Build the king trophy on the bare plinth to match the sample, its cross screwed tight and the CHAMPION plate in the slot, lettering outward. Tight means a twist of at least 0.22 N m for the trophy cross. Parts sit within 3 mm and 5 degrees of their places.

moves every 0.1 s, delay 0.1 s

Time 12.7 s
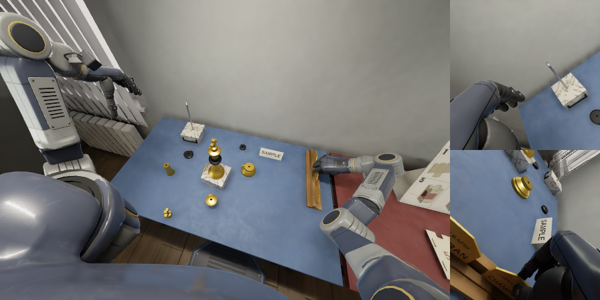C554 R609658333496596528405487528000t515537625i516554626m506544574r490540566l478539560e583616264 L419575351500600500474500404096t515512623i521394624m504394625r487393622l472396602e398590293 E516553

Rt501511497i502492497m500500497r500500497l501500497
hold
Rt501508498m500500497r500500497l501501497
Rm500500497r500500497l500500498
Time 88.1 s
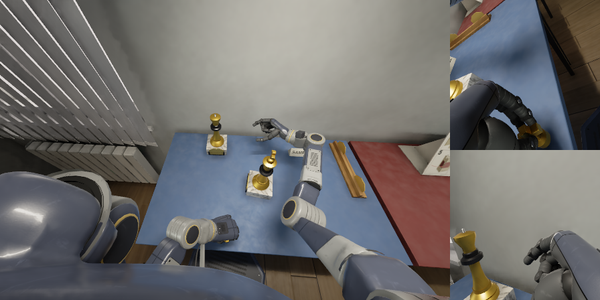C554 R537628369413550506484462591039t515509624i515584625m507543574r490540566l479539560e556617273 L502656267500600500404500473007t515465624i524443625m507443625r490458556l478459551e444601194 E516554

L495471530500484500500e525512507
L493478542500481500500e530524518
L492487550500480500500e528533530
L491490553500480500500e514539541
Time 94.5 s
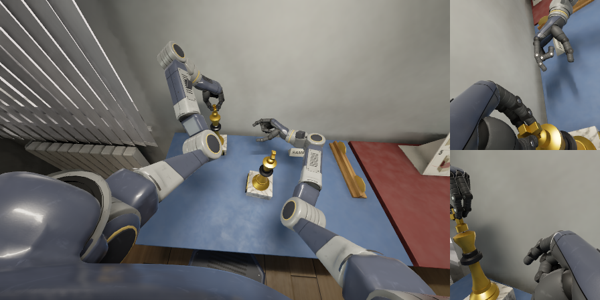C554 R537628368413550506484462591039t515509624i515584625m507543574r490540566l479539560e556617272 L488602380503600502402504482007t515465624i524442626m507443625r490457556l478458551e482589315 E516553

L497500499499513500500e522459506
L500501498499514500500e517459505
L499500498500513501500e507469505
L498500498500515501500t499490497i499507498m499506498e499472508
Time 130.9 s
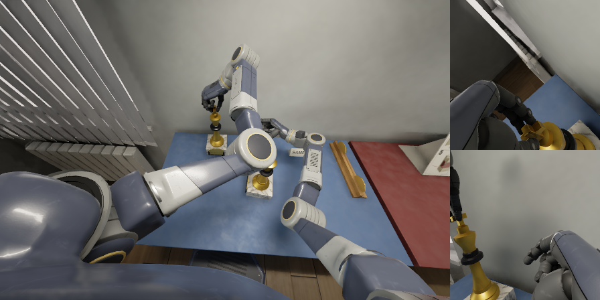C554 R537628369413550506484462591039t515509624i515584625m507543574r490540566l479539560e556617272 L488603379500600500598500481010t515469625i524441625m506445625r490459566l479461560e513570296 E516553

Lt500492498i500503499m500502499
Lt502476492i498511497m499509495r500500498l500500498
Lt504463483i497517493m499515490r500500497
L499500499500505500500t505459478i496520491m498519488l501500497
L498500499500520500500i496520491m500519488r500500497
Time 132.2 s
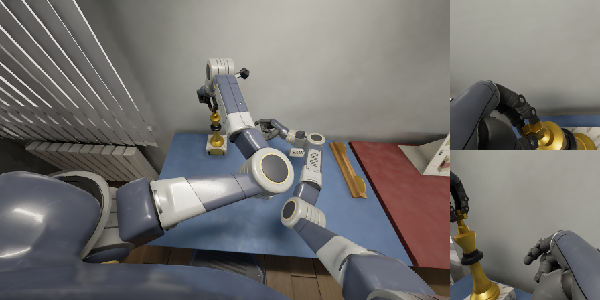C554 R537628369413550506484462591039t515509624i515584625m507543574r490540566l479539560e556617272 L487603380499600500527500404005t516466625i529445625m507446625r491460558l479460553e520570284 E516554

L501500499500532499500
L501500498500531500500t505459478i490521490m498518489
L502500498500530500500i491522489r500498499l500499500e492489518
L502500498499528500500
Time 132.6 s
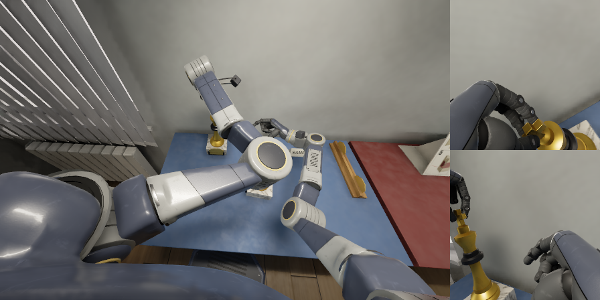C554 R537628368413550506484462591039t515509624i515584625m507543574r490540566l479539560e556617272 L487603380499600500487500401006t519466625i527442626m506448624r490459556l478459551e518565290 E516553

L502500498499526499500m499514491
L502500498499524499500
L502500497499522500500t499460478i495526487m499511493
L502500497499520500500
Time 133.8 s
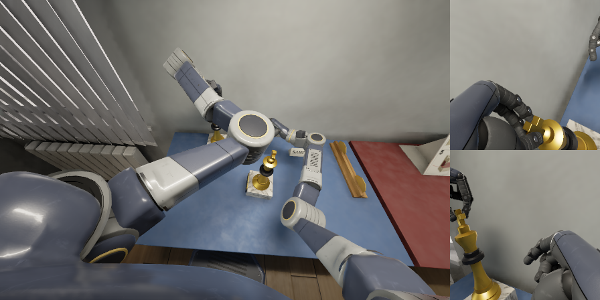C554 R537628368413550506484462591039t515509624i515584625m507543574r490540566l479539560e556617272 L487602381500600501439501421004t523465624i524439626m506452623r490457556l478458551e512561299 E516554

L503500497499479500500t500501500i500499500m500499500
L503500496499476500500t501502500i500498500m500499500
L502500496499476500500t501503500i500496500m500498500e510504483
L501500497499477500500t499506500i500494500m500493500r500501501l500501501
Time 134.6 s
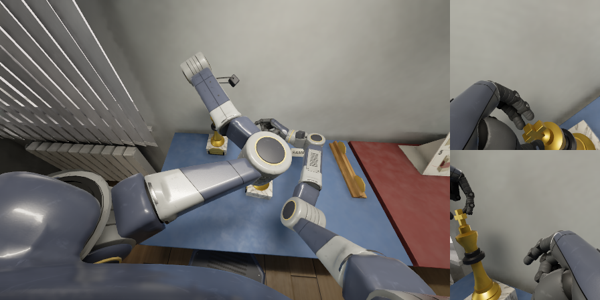C554 R537628369413550506484462591039t515509624i515584625m507543574r490540566l479539560e556617273 L488599380500600500487500401031t518475625i524430626m506430624r490459560l478459555e518563290 E516554

L488472492t498500500r500500502l501501503e499481504
L475476484
L466481477r500500502l500500502
L462485475r500500502
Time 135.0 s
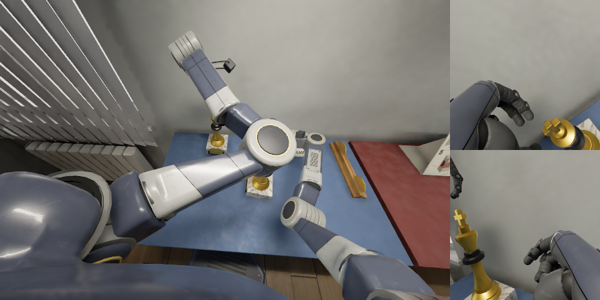C554 R537628369413550506484462591039t515509624i515584625m507543574r490540566l479539560e556617272 L478587374500600500487500401030t516476625i524431625m506430625r490459563l479461558e518556291 E516553

L465488478r500500502
L474491483r500500502
L484494489e496491505
L493497495e498496503
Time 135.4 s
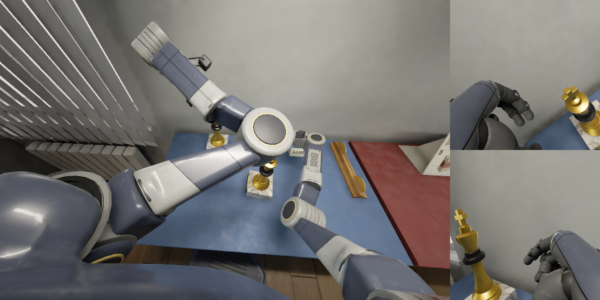C554 R537628369413550506484462591039t515509624i515584625m507543574r490540566l479539560e556617273 L467583367500600500487500401030t516476625i524431625m506430625r490459565l478461559e516552294 E516553

Le499500502
hold
hold
hold
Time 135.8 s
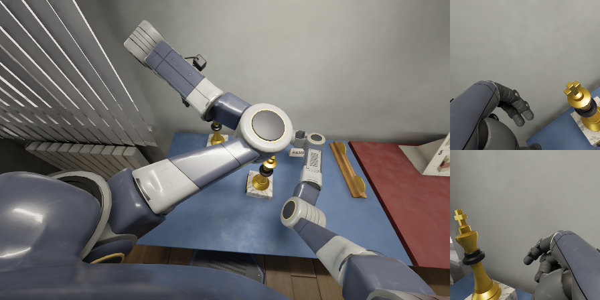C554 R537628369413550506484462591039t515509624i515584625m507543574r490540566l479539560e556617272 L466583366500600500487500401030t516476625i524431625m506430625r490459566l478461559e516552294 E516553

hold
hold
hold
hold
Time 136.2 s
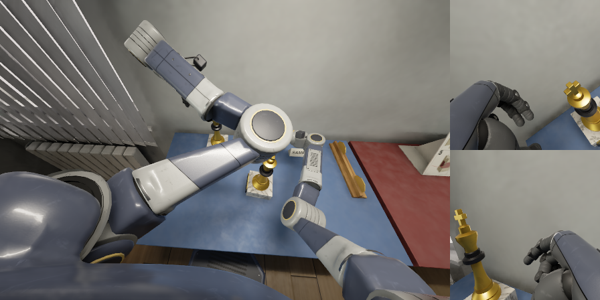C554 R537628369413550506484462591039t515509624i515584625m507543574r490540566l479539560e556617272 L466583366500600500487500401030t516476625i524431625m506430625r490459566l478461559e516552294 E516553

hold
hold
hold
hold
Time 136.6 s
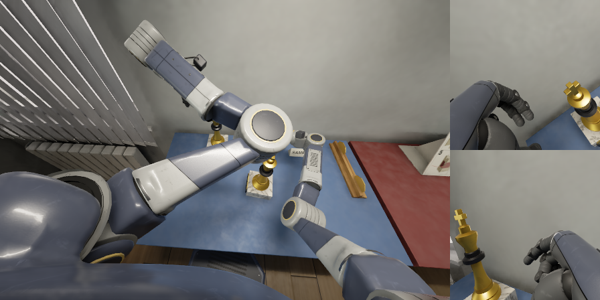C554 R537628369413550506484462591039t515509624i515584625m507543574r490540566l479539560e556617272 L466583366500600500487500401030t516476625i524431625m506430625r490459566l478461559e516552294 E516553

done
